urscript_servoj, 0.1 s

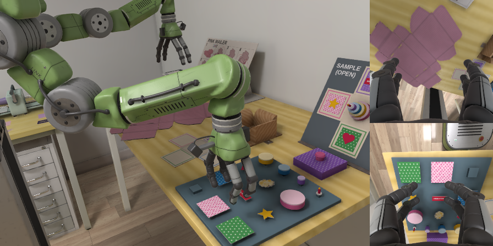R joints 33 -22 44 80 135 128 12, 370 -383 79, 1 1 -100, 1 100 1, 54, tips 18 -35 146, 18 35 147, -18 35 146, -18 -35 147. L joints 9 9 69 31 125 141 -135, 575 272 249, 0 0 -100, 31 -95 0, 126, tips 18 74 147, 18 -74 147, -18 -74 147, -18 74 147. Torso joints 812. Base. Camera 58 -827 476, 40 83 -39, 87 -48 -10
servoj([0.5788, -0.3758, 0.7713, 1.3919, 2.3549, 2.2348, 0.2093]) # right
rq_move(145) # right
set_thumb([0.018, -0.035, 0.146]) # right
set_index([0.018, 0.035, 0.147]) # right
set_middle([-0.018, 0.035, 0.146]) # right
set_ring([-0.018, -0.035, 0.147]) # right
servoj([0.1491, 0.1565, 1.2130, 0.5424, 2.1892, 2.4566, -2.3586]) # left
rq_move(0) # left
set_thumb([0.018, 0.074, 0.147]) # left
set_index([0.018, -0.074, 0.147]) # left
set_middle([-0.018, -0.074, 0.147]) # left
set_ring([-0.018, 0.074, 0.147]) # left
set_torso([0.812])
set_base([0.000, 0.000, 0.0000])

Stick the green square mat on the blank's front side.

servoj([0.7067, -0.3578, 0.7669, 1.3637, 2.3624, 2.2092, 0.1131]) # right
rq_move(144) # right
